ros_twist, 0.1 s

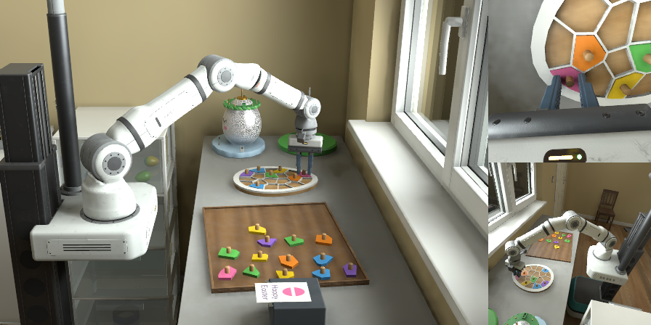R 645 371 34, -1 0 -100, -98 19 1, 25. Camera 407 -1610 809, 2 94 -35, 100 -2 0

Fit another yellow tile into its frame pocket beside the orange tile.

twist: {linear: {x: -0.004, y: -0.001, z: 0.038}, angular: {x: 0.00, y: 0.00, z: 0.00}}
gripper: {position: 0.025}
